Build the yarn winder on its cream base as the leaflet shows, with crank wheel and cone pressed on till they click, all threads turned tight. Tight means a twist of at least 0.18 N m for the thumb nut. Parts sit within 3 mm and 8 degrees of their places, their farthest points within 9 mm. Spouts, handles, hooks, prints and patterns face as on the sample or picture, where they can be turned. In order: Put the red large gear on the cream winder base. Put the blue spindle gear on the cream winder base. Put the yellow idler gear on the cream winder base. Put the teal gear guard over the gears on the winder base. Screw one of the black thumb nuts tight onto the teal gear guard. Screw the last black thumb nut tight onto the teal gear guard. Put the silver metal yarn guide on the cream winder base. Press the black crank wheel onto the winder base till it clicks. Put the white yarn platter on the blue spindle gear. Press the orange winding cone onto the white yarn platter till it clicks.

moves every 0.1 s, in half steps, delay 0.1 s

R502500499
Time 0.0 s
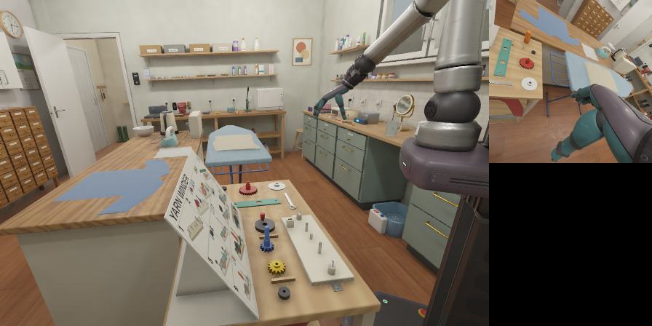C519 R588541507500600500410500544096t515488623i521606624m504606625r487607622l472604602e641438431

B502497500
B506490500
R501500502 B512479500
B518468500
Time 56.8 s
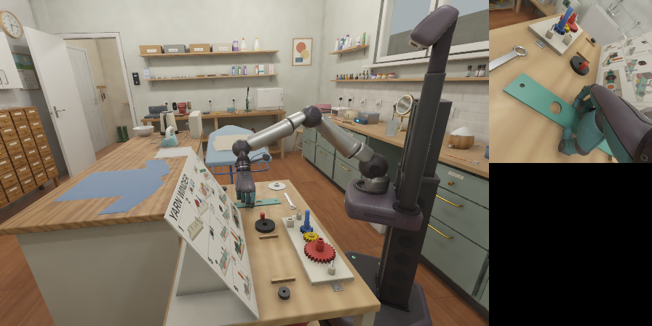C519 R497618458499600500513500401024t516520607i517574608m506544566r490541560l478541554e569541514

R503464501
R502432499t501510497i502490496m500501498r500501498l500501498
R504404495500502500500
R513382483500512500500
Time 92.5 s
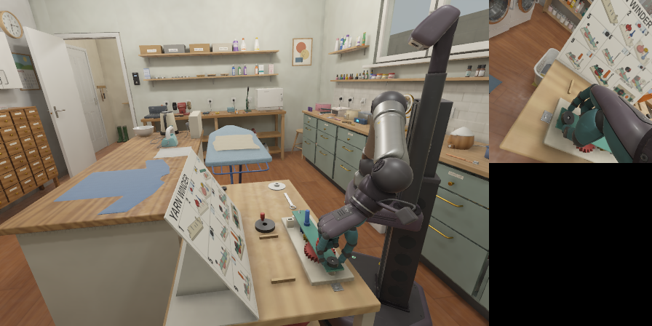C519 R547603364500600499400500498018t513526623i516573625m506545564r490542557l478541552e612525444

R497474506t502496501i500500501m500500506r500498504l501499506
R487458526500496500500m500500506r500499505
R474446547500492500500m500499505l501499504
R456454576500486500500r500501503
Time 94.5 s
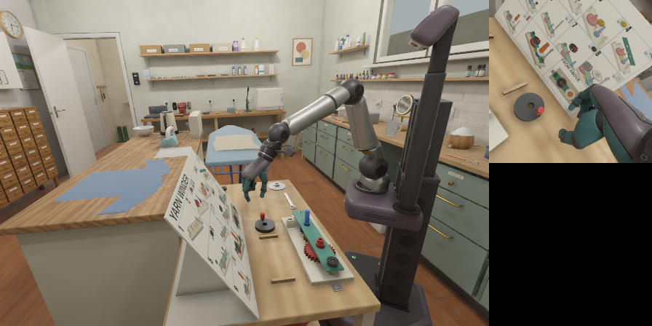C519 R501597438501600500413501451025t515519624i515574626m506544574r490540566l479539559e599515489

R425502627498476501500
R425502627498476501500
R425502627500476500500
R426502628501474502500
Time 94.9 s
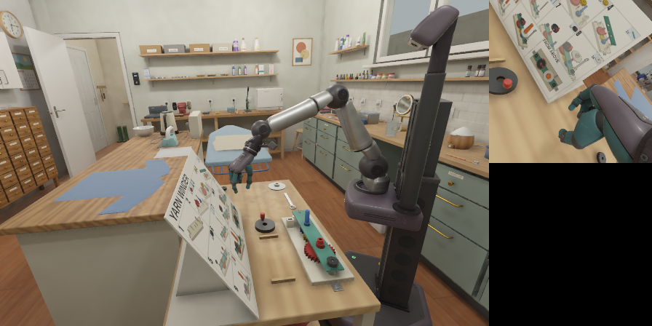C519 R489598458500600500420500440025t515519624i515574626m506544574r490540566l479539559e591519501

R426502628501476502500
R426502628500476500500
R427506625500476500500
R435518612500478500500
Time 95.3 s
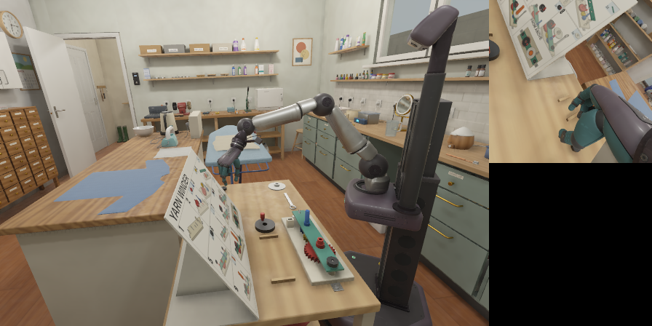C519 R477598477500600500428500430025t515519624i515574626m506544574r490540566l479539559e581528512

R448530593498482501500
R467538563
R482538536
R493528516501498502500
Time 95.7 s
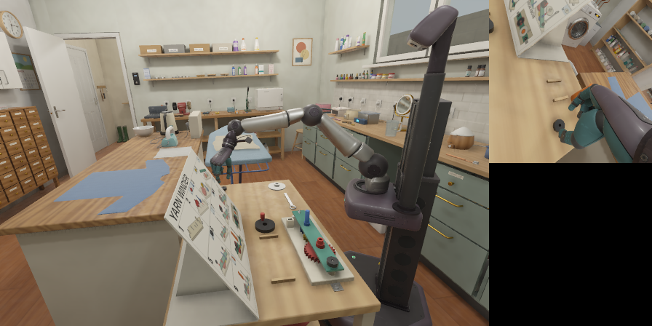C519 R468603491500600499435500424025t515519624i515574626m506544574r490540566l479539559e572540519

hold
hold
hold
hold
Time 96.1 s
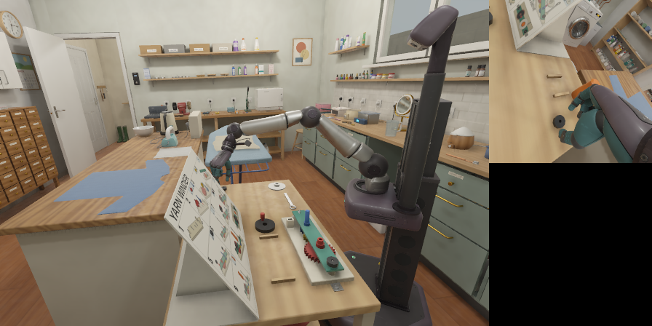C519 R468606492500600500435500424025t515519624i515574626m506544574r490540566l479539559e571542520

hold
hold
hold
R504498500
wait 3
R504504500500504500500
R504512500500506500500
R504524500500510500500
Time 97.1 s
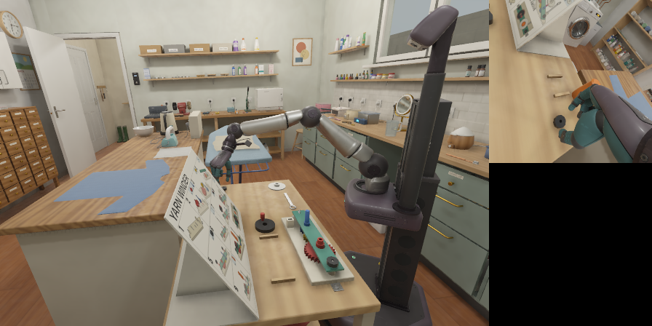C519 R468606492500600500435500424025t515519624i515574626m506544574r490540566l479539559e571542520

R504534500500510500500
R504536500
R504532500
R503522501
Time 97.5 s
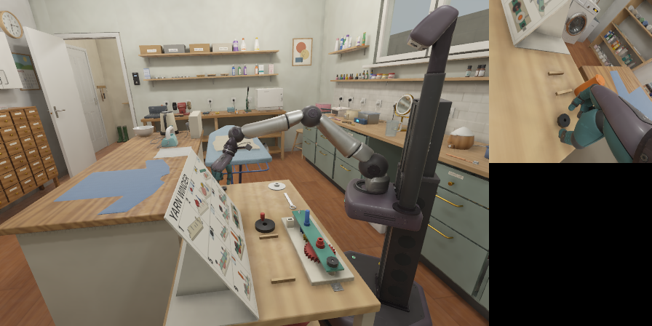C519 R468611492500600500432500427025t515519624i515574626m506544574r490540566l479539559e571542520

hold
hold
hold
R503498501
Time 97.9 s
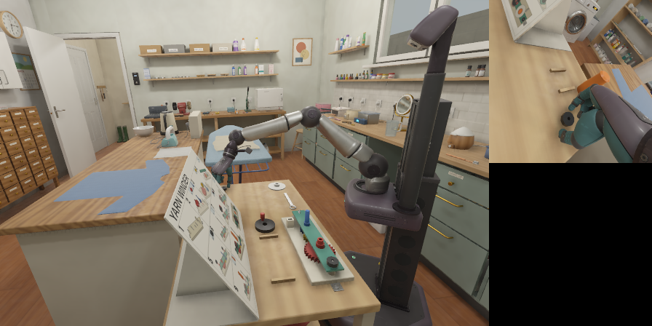C519 R468614492500600500431500427025t515519624i515574626m506544574r490540566l479539559e571542520

hold
Rt500506500i500493500
Rt500512500i501487500
Rt500512500
Rt500504499i500495499
Rt501508498i501491497m500500498r500500498l500500499
